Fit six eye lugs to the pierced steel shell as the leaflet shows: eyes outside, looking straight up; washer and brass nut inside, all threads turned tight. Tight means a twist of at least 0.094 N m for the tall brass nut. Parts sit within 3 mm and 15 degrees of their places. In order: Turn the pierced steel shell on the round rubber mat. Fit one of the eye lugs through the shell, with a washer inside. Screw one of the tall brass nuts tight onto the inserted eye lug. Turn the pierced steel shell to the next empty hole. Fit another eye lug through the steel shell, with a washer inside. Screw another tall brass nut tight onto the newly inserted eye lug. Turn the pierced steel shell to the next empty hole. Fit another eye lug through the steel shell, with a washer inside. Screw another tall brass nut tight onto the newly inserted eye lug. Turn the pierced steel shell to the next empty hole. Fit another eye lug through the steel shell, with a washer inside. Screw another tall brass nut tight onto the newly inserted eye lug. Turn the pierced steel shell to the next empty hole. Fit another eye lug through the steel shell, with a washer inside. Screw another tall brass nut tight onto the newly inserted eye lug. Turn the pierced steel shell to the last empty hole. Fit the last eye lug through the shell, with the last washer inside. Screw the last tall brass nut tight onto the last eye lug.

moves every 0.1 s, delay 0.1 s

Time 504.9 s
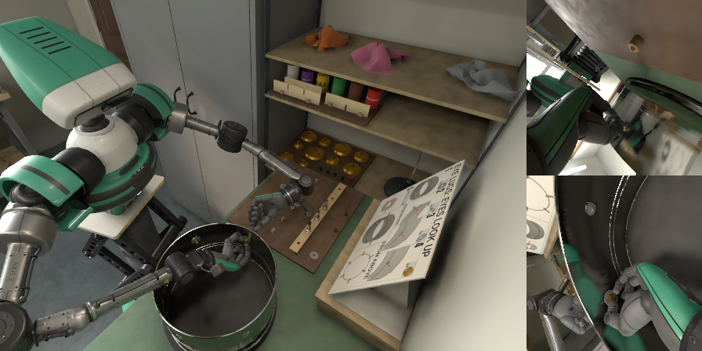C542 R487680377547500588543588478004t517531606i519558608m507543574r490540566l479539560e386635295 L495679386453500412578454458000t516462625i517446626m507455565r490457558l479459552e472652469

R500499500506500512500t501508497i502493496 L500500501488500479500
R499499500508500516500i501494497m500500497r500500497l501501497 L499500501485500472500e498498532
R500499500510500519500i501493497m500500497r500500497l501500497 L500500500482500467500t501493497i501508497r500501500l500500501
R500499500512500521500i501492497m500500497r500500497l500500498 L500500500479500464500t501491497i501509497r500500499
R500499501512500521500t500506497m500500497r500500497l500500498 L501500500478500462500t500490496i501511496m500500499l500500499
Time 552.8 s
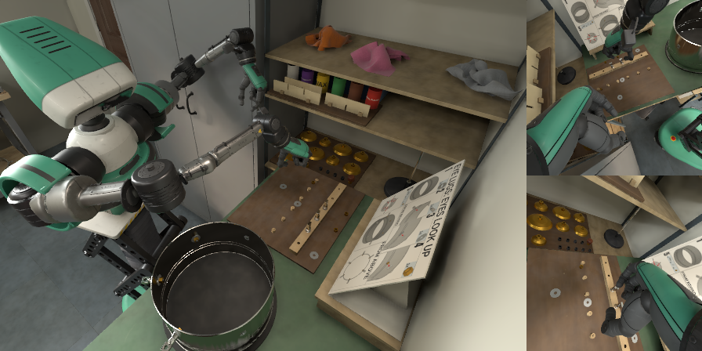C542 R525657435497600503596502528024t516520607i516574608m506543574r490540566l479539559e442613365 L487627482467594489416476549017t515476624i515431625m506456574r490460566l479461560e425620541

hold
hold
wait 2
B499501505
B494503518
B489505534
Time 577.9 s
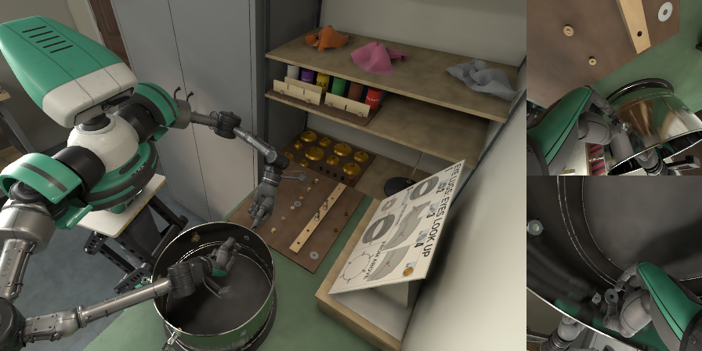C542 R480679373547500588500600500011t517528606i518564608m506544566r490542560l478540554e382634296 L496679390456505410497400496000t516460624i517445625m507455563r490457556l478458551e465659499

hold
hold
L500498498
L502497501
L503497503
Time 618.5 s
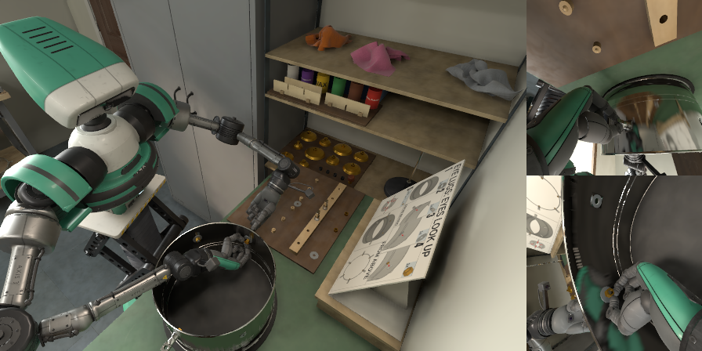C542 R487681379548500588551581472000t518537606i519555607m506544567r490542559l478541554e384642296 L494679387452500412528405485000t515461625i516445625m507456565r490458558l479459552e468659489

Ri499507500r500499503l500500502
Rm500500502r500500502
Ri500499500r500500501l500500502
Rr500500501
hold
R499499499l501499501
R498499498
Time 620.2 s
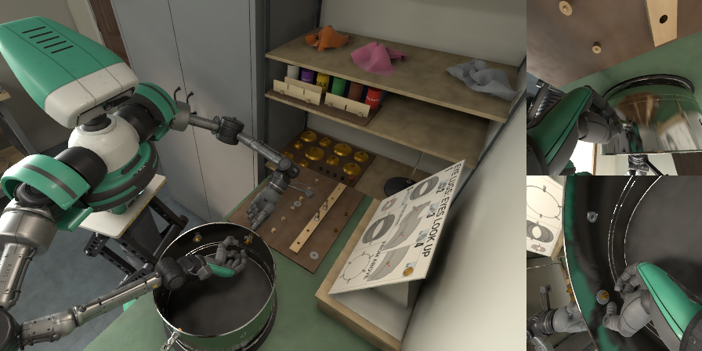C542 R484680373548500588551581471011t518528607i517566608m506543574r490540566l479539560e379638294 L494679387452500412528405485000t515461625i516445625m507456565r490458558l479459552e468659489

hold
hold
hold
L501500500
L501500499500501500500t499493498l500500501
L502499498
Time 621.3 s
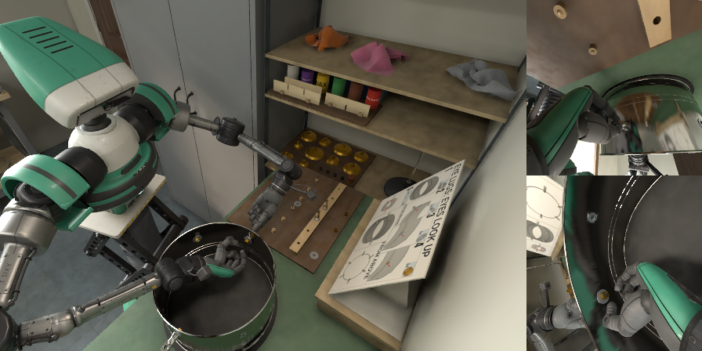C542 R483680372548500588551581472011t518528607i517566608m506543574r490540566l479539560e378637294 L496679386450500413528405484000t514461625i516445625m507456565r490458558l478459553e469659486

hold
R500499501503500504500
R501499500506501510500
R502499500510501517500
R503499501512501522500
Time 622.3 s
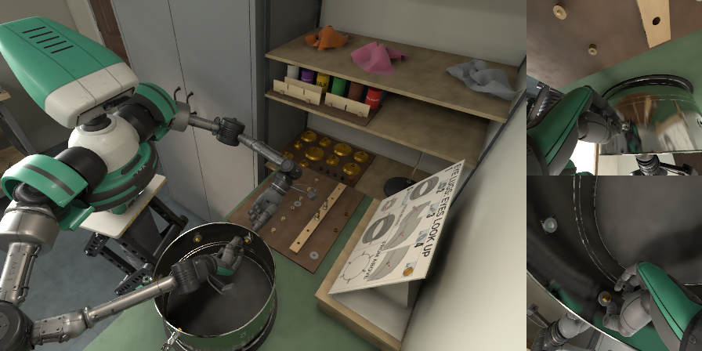C542 R485679373550500587501600500011t518528607i517566608m506543574r490540566l479539560e385636295 L496679386450500413528405484000t514461625i516445625m507456565r490458558l478459553e469658486

R503500503510500518500
R504499505506500511500
R504499506
R503500505
R502500504500500500500
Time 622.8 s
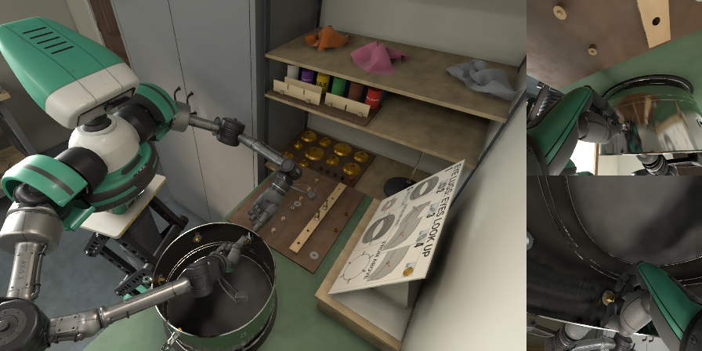C542 R487679375550500586479597512011t518528607i517566608m506543574r490540566l479539560e391636297 L496679386450500413528405484000t515461625i516445625m507456565r490458558l478459553e469659486

hold
hold
hold
R500499501t500505500i501495500 L500499500499500499500
L500499500499500498500
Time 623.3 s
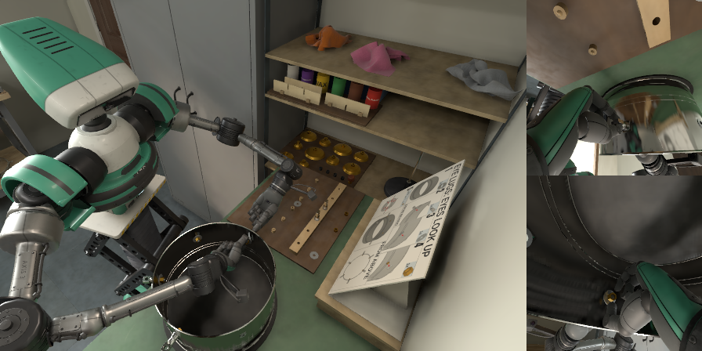C542 R487679376550500586479597512011t518528607i517566608m506543574r490540566l479539560e392637297 L496679386450500413528405484000t515461625i516445625m507456565r490458558l478459553e469659486

R500500501501500501500i501495500 L500500500499500498500
R501500501i500495500 L500500500499500498500
Rt500501499i500495500
R500499500500500501500t500502500i500495500 L500499500498500498500
R500499500502500503500i500501500 L499500500496500493500
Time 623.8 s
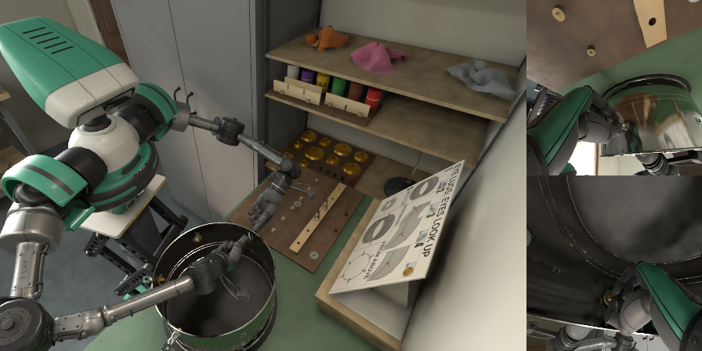C542 R487679376550500586478597513003t518533607i518558608m506543574r490540566l479539560e393637297 L496679386450500413524404486000t515461625i516445625m507456565r490458558l478459553e469659487

R500499500503500505500t500501499i501497498m500500499r500500499l500500499 L499500500493500488500
R500499501505500507500t500504497i501494496m500500497r500500497l500500498 L500499500489500481500
R500499501506500510500t501506496i502491495l501500497 L500499500485500475500
R500499500507500512500m500500497r500500497 L500500500482500470500
R500498500508500513500t501506497i502491495m500500497r500500497l501501497 L500500500480500468500
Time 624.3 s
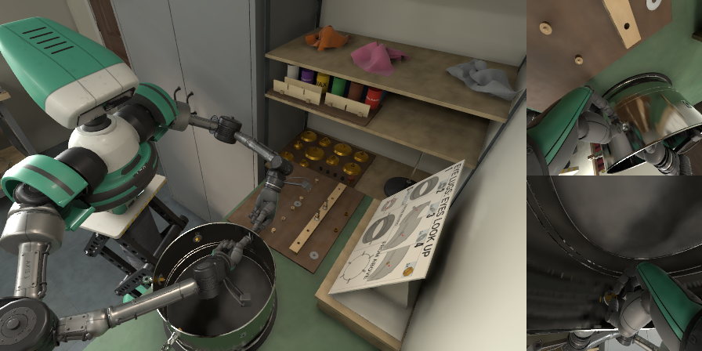C542 R487679376550500586466592520001t518534606i519558608m506543572r490540564l479539557e394638298 L496679386450500413493400504000t515461625i516445626m507456565r490458558l478459553e465661493

R500499500508500514500m500500497r500500497 L500499500479500466500i501508497
R500499500508500514500m500500497r500500497l500500498 L500499500479499466500t500491497i502510497m500500499r500500499l500500499e479512521
R500499500508500514500m500500497r500500497l500500498 L500499500479499466500t500490496i502511496l500499499
R500499500508500513500 L500499500479499466500t500488496i502513495m500499498r499499498
R500499500509500513500t500506498m500500497r500501497l500501498 L500499500479500466500t501487495i503514494l500499499
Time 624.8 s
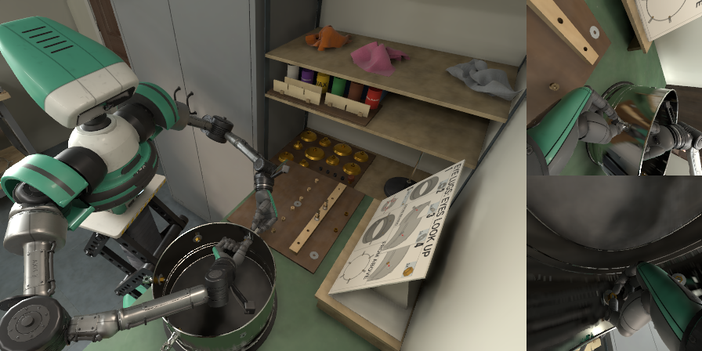C542 R487678376551500586444577532001t518535605i519558608m506543567r490540559l479540554e398639300 L496679386450500414438430536000t515460624i516445626m507456565r490458557l478459552e455668504

R500499500508500513500 L500499500479500466500t501486495i503515494
R500498500508500513500 L500499500480499468500t501488496i502513495m500500499
R500498500507500512500m500501498r500501499l500501499 L500499500482499472500
R500499501505500509500 L500499501486499478500
R500499501504500506500 L499499501490500484500
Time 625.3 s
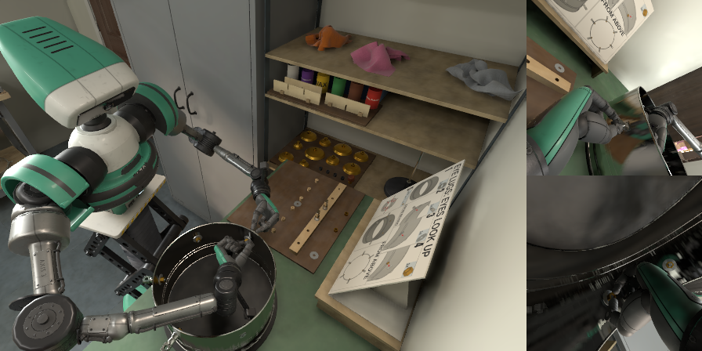C542 R488678376551500586429557542001t518535606i519558608m507544564r490541557l478541552e402642302 L496679386450500413414487550000t514460624i516446625m507455563r489457556l478458551e441682501

Ri501491495m500501499r499501499 L499499500494500491500
hold
hold
Lt502487495
Lt503485495i503514495
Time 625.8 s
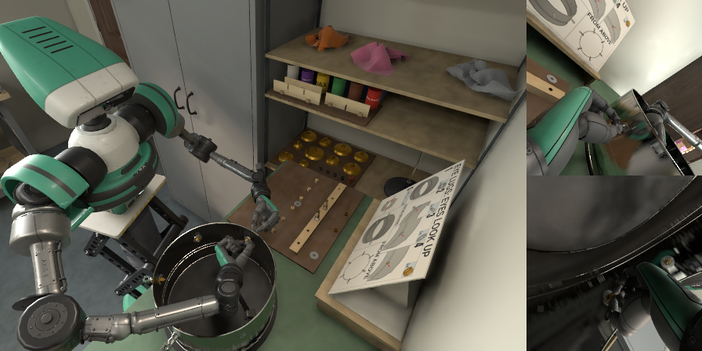C542 R488678376551499586427553543002t518535606i519558608m506545562r490542556l478542551e403643303 L496679386450500413413500550000t514461624i516446625m507455563r489457556l478458551e436687496

hold
hold
Lt502486495i501515494
hold
R500499500t501504498i501493497
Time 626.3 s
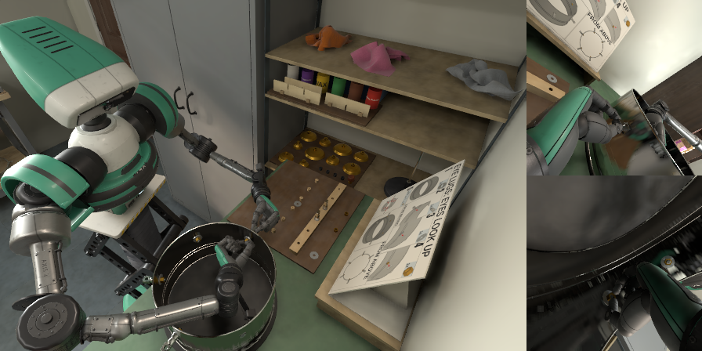C542 R488678376551499586427553543002t518535606i519558608m506545562r490542556l478542551e403642302 L496679386450499413413500550000t514460624i517446626m507455563r489457556l478458551e436687496

Rt500501499i500498499 L499500500501500501500
R499499499499500498500t500499500i500501500 L499500500503500504500
R499499499496500495500t500499500i500502500e498494497 L499500500505500509500t504487496i502513495
R500500499494500491500t500497501i500503500 L500499500509500515500t503492498i501509497
R500501500491500485500t500497500i500503500 L499500500514501524500t503494498i501506498m500500501
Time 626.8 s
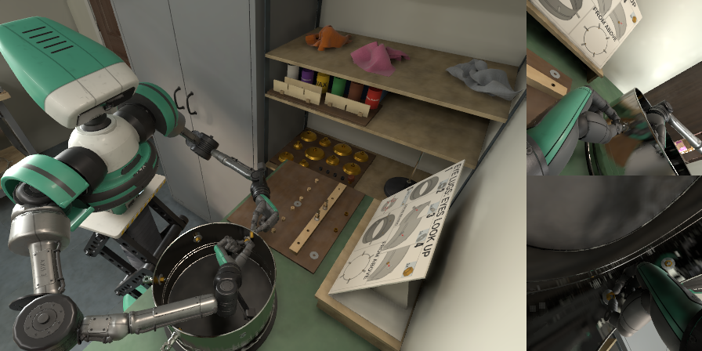C542 R487678376550500586430558541003t518534606i519559608m506545562r490542556l478542551e402642302 L496679386450499413414490549000t514460625i516446625m507455563r489457556l478458551e438686498

R500501500488500480500t499495500i499506500m500499502r500499502l500499502 L499500500519501531500t503492497i501507497r500501501l501501501
R499500500486500477500t499497500m500499507r500500504 L499500500523501538500t503490497i501509497
R499500500485500475500m500498507r500499503l501498505 L500500500526500542500t503489496i502510496r501500500
R499501500484500474500m500499507r500499506l501499503 L500500500527500544500t503488496i502512496m500500499r500499499l500499499
R499501500484500474500i500499500m500500505e486491494 L500500500527500544500t503487496i503513495e530474482
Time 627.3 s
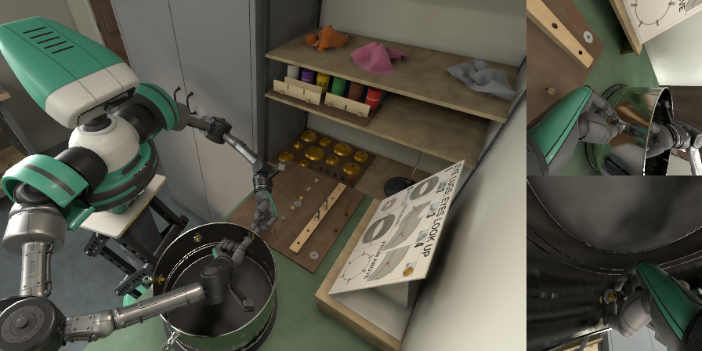C542 R488678376550499586459588525010t517529606i518565608m506543569r490541560l478540555e397639299 L496679386450499413442426534000t515461624i516446625m507455564r490457557l478459552e453670505

R500501500484500474500m500500504r500499505l500500502 L500499500527501544500t502485495i502514494
R500500500484500474500r500500502 L500498500527501544500
R500502500484500474500r500500502l500500502 L499499500526501544500
R500501500484500474500l500500502 L499499500526501543500t503485495
R500501500484500474500 L500499499526501544500
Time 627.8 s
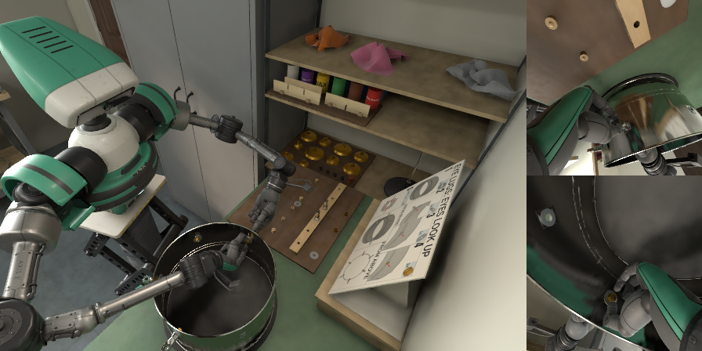C542 R488679376550500587505600497010t517529606i518564608m506543574r490540566l478539558e390636296 L496679386451500413516402491000t515460625i516446625m507455563r490457556l478458551e466660492

R500500500485501475500l501500501 L500499499525501543500
R500501499486501476500 L499499499523501540500
R500500500488500479500 L499499499521501535500
R499500501490500484500 L499499498516500527500
R500500500493500489500 L499499498510500518500
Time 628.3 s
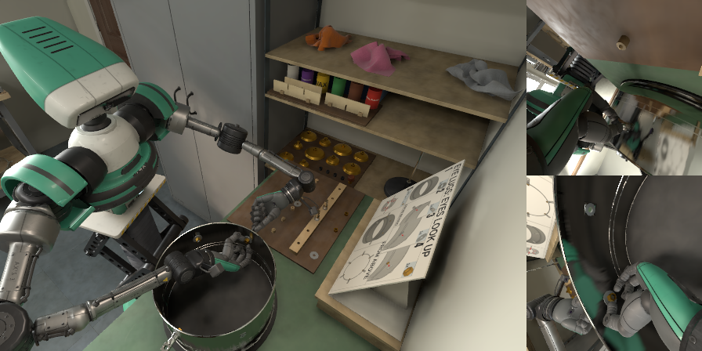C542 R488679377550499587545586475010t517529606i518564608m506543574r490540566l479539559e385636295 L496679386450501413572446458000t515460625i516446625m507455563r490457556l478458551e472655469

L499500499504500510500
R500499499499500498500 Lt502488496i502512496
L500500500500500500500t501492497i501507497
R500500500 Lt501493498i501506498m500500501l501501501
Lr500501501
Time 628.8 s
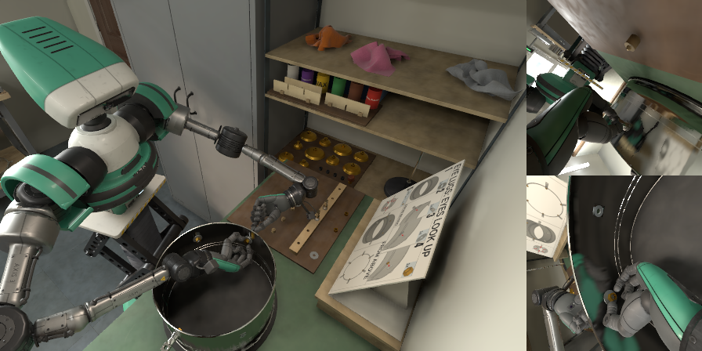C542 R488680376550500587551581471010t517529606i518564608m506543574r490540566l479539559e384639295 L496679386450500413578457455000t515461625i516446625m507455563r490457556l478458551e472654463

Lm500501502
R500499500501500502500t500504500i500496500 Li501507498
R500499501505500508500t500505500i500495500 L499499500499500499500
R500499501508500513500i500495500 L499499500499500498500
R500499501508500515500t500503500i501494500 L500500500499500497500
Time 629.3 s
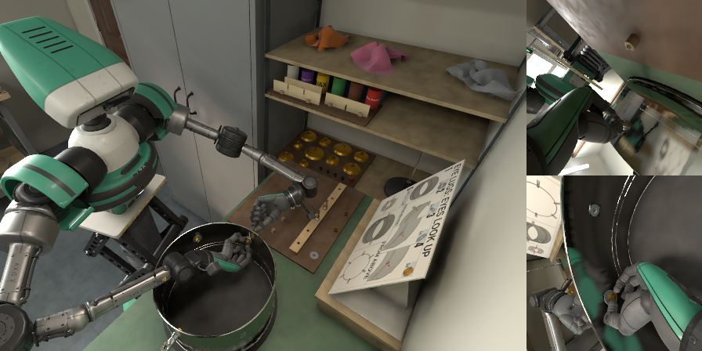C542 R488680377550499586545586475004t517533607i518561608m507543574r490540566l479539559e385638295 L496679386450500413578456455000t515461625i516445626m507456565r490458557l478459552e472654463

R500499500507500513500i501494500 L500500500498500497500
R500499501505500508500t500498499i500499499 L500500500498500498500
R500499501503500504500t501502498i501497497m500500499r500500498l500500499 L500499500497500496500
R500499501502500504500t501505496i501495495m500500497r500500497l500500497 L500499500495500491500
R499499500504500507500t501506497i501494496 L499499501492500485500
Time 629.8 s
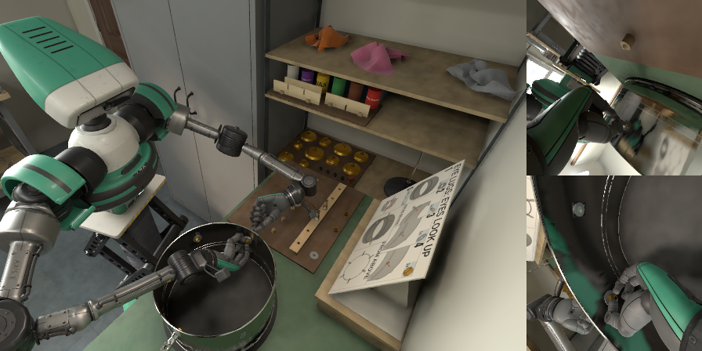C542 R488679377551500586530594483002t517533606i519558608m507543573r490540565l479539558e387634295 L496679386450500413575450457000t515461625i516445626m507456565r490458557l478459552e472654465

R499499500507500511500t501507497i501492496m500500497r500500497l501501498 L499500501487500479500e500502529
R499499501509500515500t501506498m500500497r500500497l501501498 L499500501483500472500i501508497r500500501l500500501
R500498501510500518500m500500497l501501498 L500500500480500467500t500491497i502509497
R500498501511499519500m500500497r500500497l500500498 L500499500478500464500t500490496i502511496m500499499r500499499l500500499
R500498501512499519500 L500500500477500463500t500488496i502512496
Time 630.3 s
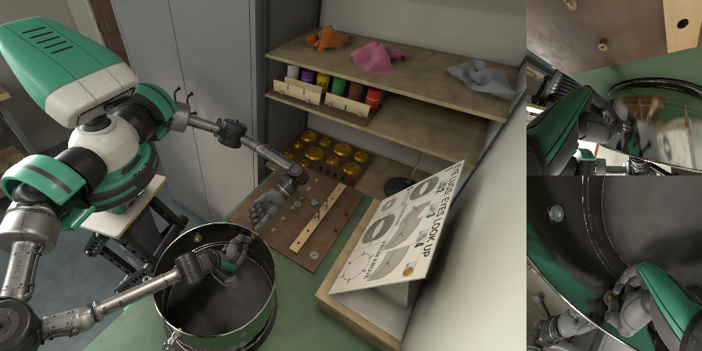C542 R488679377551500586505600497001t518534606i518558608m507543568r490540561l479541554e389635296 L496679386450500414541412476000t516461625i516445626m507456565r490458558l478459553e471656480

R500498501512500519500m500500497r500501497l500500498 L499499500477500463500t500487496i502514495m500499498
R499498501512500519500 L499499500478499463500t501486495i503515494r500500499
R500498501511500519500 L499499500478499463500i503515494l500499500e482510532
R500498501511500519500m500501498r500501498l500501499 L499499500477500463500
R500498501512500519500 L500499500477500463500
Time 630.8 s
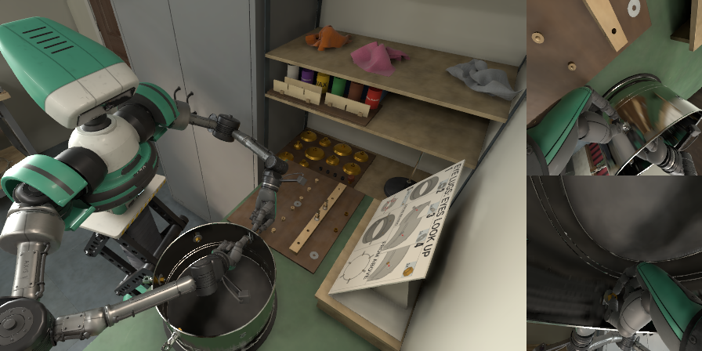C542 R488679377551500586471594517001t518534606i518558608m507543565r490541558l479541552e393637297 L496679386450500414475404514000t516460625i518446626m507455563r490457556l478458551e463662498

R500498501512500519500 L500499500477499463500
R500498500511500519500 L499498500477499463500
R500498500511500519500i502491495m500501499r500502499l500500499 L499498499477499463500
R500498501511500519500 L500499499477500464500
R500499501511500518500 L500499499478500467500
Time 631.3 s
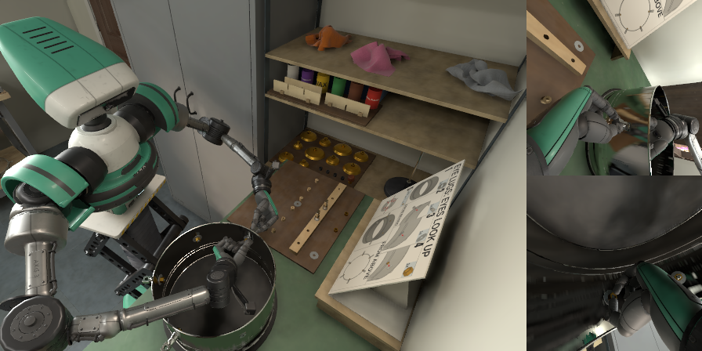C542 R488678377551500586441573535002t518535605i518558608m507545563r490543556l478542551e399640300 L496679386450501414424452544000t515460624i518446626m507455563r490457556l478458551e451672506

R501499500509500515500 L500499500481499471500
R500498500507500511500e508501504 L500500500485499478500
R500498501505500508500 L499500500490499485500
L499500500494500492500
R500499501
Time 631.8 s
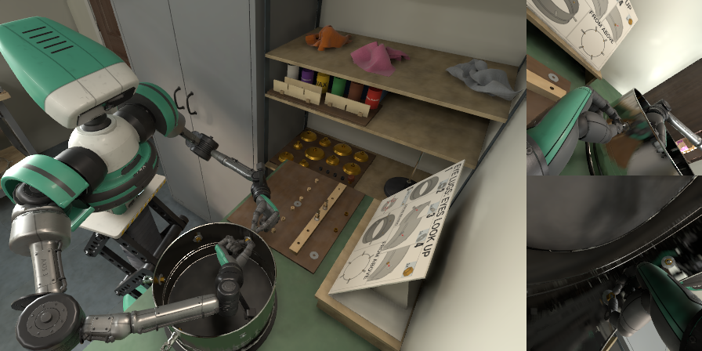C542 R488678377551500586427553543002t519535606i519558608m507545563r490543556l478542551e403641302 L496679386451500413413499549000t515460624i518446626m507455563r490457556l478458551e438686498

L499499500
hold
Rt500504498i501494497
R499499500t500501500i500499500 L499499500501500502500
R499499500499500498500t500499500i500501500 L499499500503500505500
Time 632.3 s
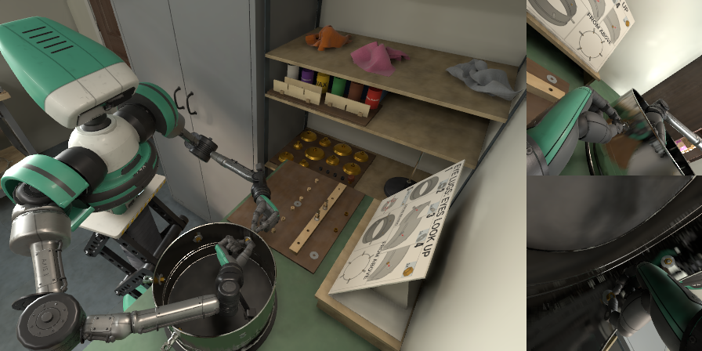C542 R488678377551500586427553543002t519535606i519558608m507545563r490543556l478542551e403642302 L496679386450500413413500550000t515460624i518446626m507455563r490457556l478458551e437687496

R499499500496500494500t500498500i500502500 L499499500506500509500
R500500500494500490500t500497500i500503500 L499500499509501516500t503487495i501514494
R500501500491500485500t500497500i500503500 L498500499515501525500t503488496i501512495
R500501499488500480500t500496501i499506500m500499503r500499502l500499501 L499500500520501532500e535460522
R499500500485500477500t499497501i499504500m500499506r500496504l501498505 L499500500524500538500t503486495i502513495
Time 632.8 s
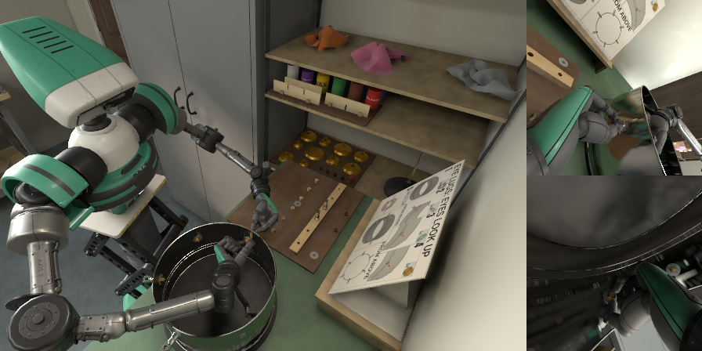C542 R488678377551499586438569537007t519532606i519561608m507545563r490543556l478542551e401640301 L496679386450500414419467548000t515461624i517446625m507455563r490457556l478458551e444680503

R499501500484500475500r500499505l501499504 L499500500526500542500t504485495i502514495
R499501500484500474500m500500506r500499503l501498504 L499499500527500544500
R499501500485500474500m500500506r500501504l500499504e486492494 L500500501527500544500i502514494
R499500500485500474500 L500499500527500544500t503486495
R500500500484500474500r499501503l500501503 L500499500526501544500
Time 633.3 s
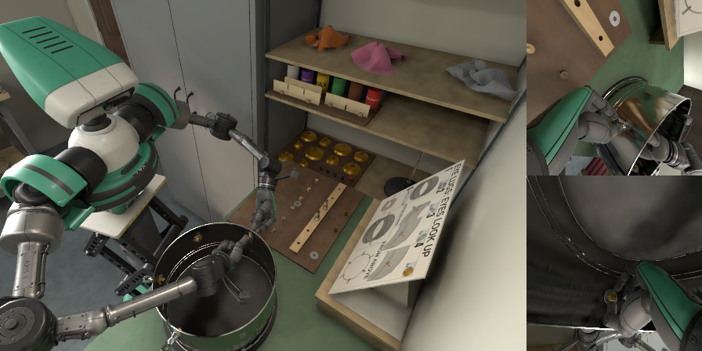C542 R488678377550499586477596514010t518529607i518565608m507544572r490541562l478539557e394637298 L496679386451500413470406517000t516460625i516446625m507455563r490457556l478458551e460663502

R500502500484500474500r500500502l501500502 L499499500526501544500
R500501500484500474500 L500499500526501543500
R500501499484500474500r500499501 L500499499526501543500
R500501500484500474500r500499501 L499499499526501543500
R500501500486501476500m500499501 L499499499524500540500
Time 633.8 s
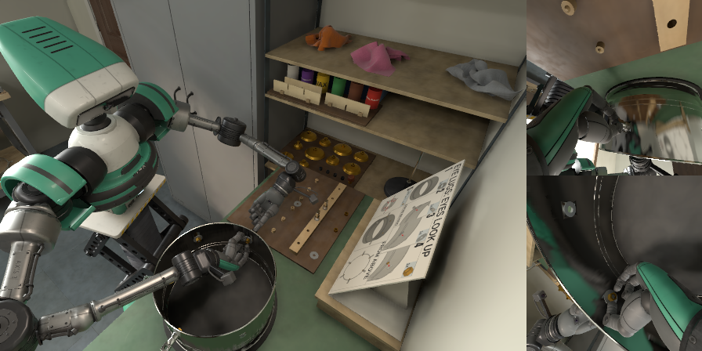C542 R488679377550500587525596486010t518529607i518565608m507544574r490541565l479539560e388635296 L496679386450500413546415473000t516461625i516446625m507455563r490457556l478458551e470656483

R500500501488500479500 L499499499520500535500
R499500500491500485500 L499500499514500526500
R500500499494500490500 L499500499509500517500
R500500499497501495500 L499499499505500508500t501486495i502513495
R500499500 Lt501491497i502509497
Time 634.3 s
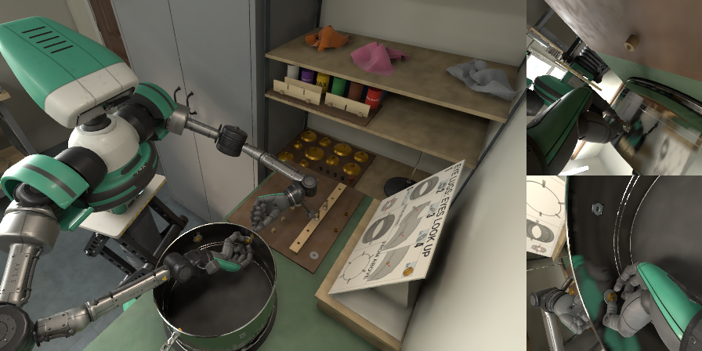C542 R488680377550499587551581471010t518529607i518565608m507543575r490540566l479539560e385638295 L496679386450500413578457455000t516461625i516446625m507455563r490457556l478458551e472654464

L500500500t501493498i501506498
Lm500501501r500500501l501501501
Lt501493498m500501502
hold
hold
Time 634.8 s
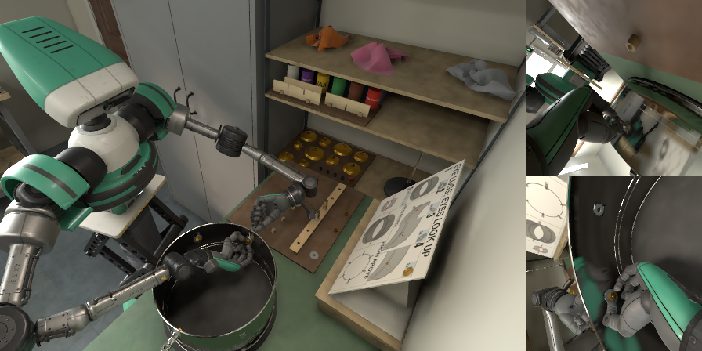C542 R488679377551500586551581471010t518529607i518565608m507543575r490540566l479539560e384639296 L496679386450500413578457455000t516461625i516446625m507456564r490457557l478459552e472653463

hold
hold
hold
hold
R500500500503500505500t500505500i500495500 L499500500499500499500
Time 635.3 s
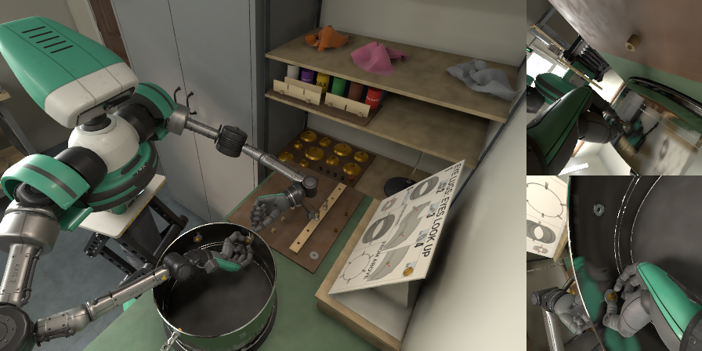C542 R488679377551500586551581471010t518529607i518565608m507543575r490540566l479539560e384639296 L496679386450500413578457455000t516461625i516446625m507456565r490457557l478459552e472653463

R500500500506500511500 L499500500498500498500
R500499500507500512500i501495500 L500499500498500498500
R500499501507499511500t500502500i501494500 L500499500499500498500
R500499501505499507500 L500499500499500497500
R500499501502500504500t500498499i500498499 L500500500498500496500
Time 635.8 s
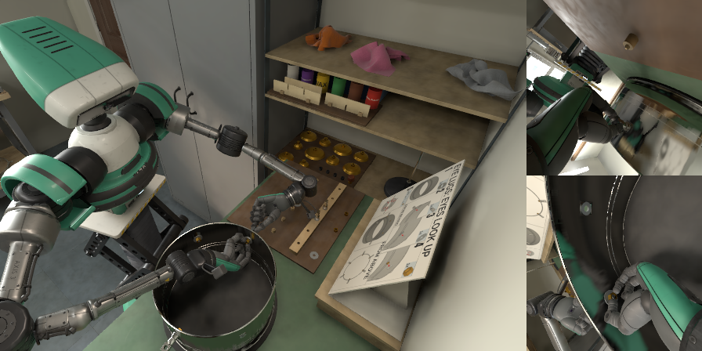C542 R488679377550499586536591480002t518534607i519558609m507543574r490540566l479539560e386635295 L496679386450500413577454456000t516461625i516446625m507456565r490457557l478459552e472654464

R500499500502500504500t500502498i500497497m500500498r500500499l500501498 L500500500495500493500
R500499501504500507500t501506496i501495495m500500497r500500497l500500497 L499500501492500487500e503499518
R500499501506500511500i501494496m500500497l501500497 L499499501488500479500
R499499501508500515500t501507497i501492496m500500497r500500497l501500497 L499499501484500473500t499492497i501508497r500501501
R499499500511500518500m500500497r500500497 L500500500481500468500
